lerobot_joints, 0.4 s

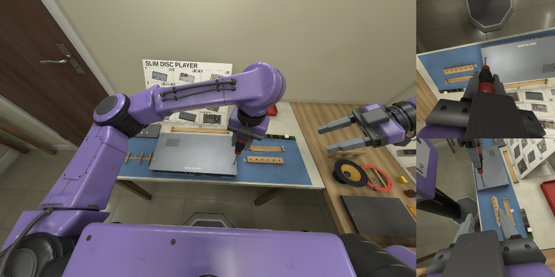R joints 127 101 75 116 -6 -115 -23, 361 -332 258, 2 70 -71, 100 -3 0, 55. L joints 94 3 105 95 -35 -132 -59, 367 -93 211, 0 0 -100, 37 93 0, 30. Torso joints 664. Base. Head 2 55. Camera 122 3 589, 57 2 -82, 4 -100 0
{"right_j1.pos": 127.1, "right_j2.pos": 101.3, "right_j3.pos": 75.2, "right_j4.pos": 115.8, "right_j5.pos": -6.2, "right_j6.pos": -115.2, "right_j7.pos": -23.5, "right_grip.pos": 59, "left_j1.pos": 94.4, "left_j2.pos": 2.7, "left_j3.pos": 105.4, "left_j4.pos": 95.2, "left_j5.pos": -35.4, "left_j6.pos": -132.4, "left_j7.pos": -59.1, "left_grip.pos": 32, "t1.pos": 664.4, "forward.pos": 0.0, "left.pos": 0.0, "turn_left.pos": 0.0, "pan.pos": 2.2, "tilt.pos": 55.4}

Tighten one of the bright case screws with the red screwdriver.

{"right_j1.pos": 127.2, "right_j2.pos": 101.3, "right_j3.pos": 75.3, "right_j4.pos": 115.8, "right_j5.pos": -6.1, "right_j6.pos": -115.3, "right_j7.pos": -23.4, "right_grip.pos": 59, "left_j1.pos": 109.6, "left_j2.pos": 4.5, "left_j3.pos": 92.5, "left_j4.pos": 94.9, "left_j5.pos": -33.5, "left_j6.pos": -112.6, "left_j7.pos": -6.1, "left_grip.pos": 22, "t1.pos": 663.9, "forward.pos": 0.0, "left.pos": 0.0, "turn_left.pos": 0.0, "pan.pos": 2.2, "tilt.pos": 55.4}
